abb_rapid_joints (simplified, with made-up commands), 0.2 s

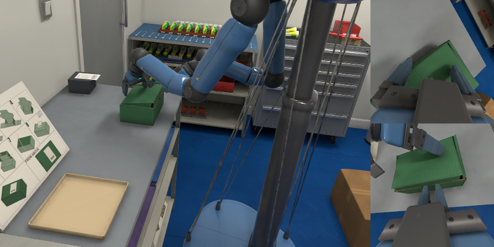R joints -12 -18 124 11 -62 0, 458 -94 123, 64 31 -70, 26 -95 -18, 16. L joints -22 22 81 15 -76 -10, 605 -55 105, 32 -40 -86, -55 -81 18, 94. Torso joints 737. Base. Camera -105 1257 744, 28 -83 -48, -93 -36 7
T_ROB_R: MoveAbsJ [-12.5,-17.6,124.1,10.8,-62.0,0.3], v10, fine, tool0;
T_ROB_R: g_MoveTo 16.4;
T_ROB_L: MoveAbsJ [-21.7,22.0,81.3,15.4,-76.2,-9.8], v10, fine, tool0;
T_ROB_L: g_MoveTo 93.8;
Set_torso [737.4];
Set_base [0.0,0.0,0.0];

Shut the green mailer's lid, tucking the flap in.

T_ROB_R: MoveAbsJ [-5.8,-15.4,126.5,13.0,-69.7,-6.0], v300, fine, tool0;
T_ROB_L: MoveAbsJ [-24.2,17.8,84.7,9.3,-68.5,-10.3], v150, fine, tool0;
T_ROB_L: g_MoveTo 93.9;
Set_base [0.0,-0.2,0.0];
